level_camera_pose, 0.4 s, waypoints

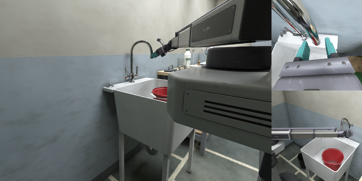R 164 22 1276, -78 50 37, 43 0 90, 48. Base. Camera 560, 0 26 97, 100 1 0
R541506569422550537543500590048 B500500500

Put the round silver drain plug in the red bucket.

R544507554425554539546501589048
